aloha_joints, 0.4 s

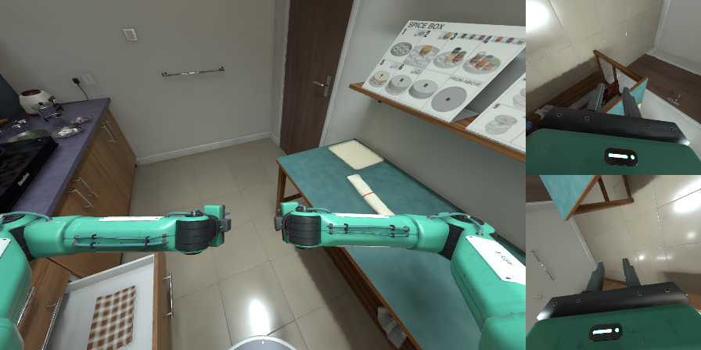R joints 60 35 -85 129 21 -87 -7, 512 -67 933, 66 14 -74, -73 -9 -67, 34. L joints 65 47 -91 134 21 -78 0, 502 124 935, 67 -16 -73, 74 -1 68, 34. Torso joints 671. Base. Head 0 42. Camera 137 0 1469, 74 0 -67, 0 -100 0
[1.126, 0.814, -1.590, 2.344, 0.368, -1.365, -0.008, 0.31, 1.046, 0.616, -1.485, 2.252, 0.368, -1.515, -0.129, 0.31, 0.671, 0.000, 0.000, 0.000, 0.000, 0.733]

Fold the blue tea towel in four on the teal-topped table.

[1.126, 0.815, -1.589, 2.343, 0.368, -1.363, -0.009, 0.31, 1.046, 0.615, -1.486, 2.250, 0.369, -1.516, -0.129, 0.31, 0.671, -0.022, 0.009, -0.102, 0.000, 0.733]
